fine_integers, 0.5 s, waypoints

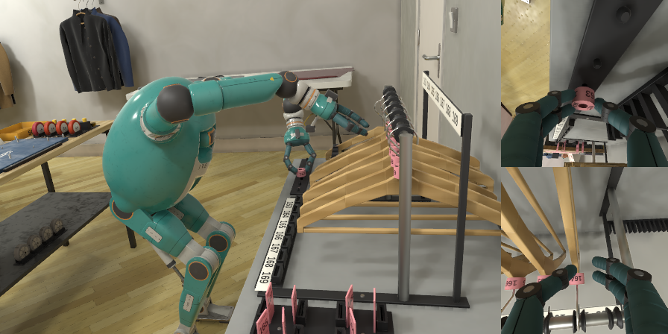R 707 -273 221, 82 9 -57, -10 100 3, 21, tips 0 -19 145, 12 19 146, -12 18 147. L 491 -21 14, 16 -52 -84, 95 30 0, 24, tips 0 21 145, 12 -20 146, -12 -21 146. Base. Camera 752 -1446 547, -28 90 -33, 96 26 -10
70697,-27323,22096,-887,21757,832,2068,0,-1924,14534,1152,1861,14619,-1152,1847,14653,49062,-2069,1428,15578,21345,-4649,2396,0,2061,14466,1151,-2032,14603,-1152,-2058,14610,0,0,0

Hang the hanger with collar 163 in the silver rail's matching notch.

69462,-15975,20354,-813,21830,690,2104,0,-1877,14530,1152,1926,14714,-1151,1835,14647,48691,5586,7440,14411,23005,-6426,925,0,369,13785,1152,-734,14134,-1152,-669,14179,-5,-23,-2
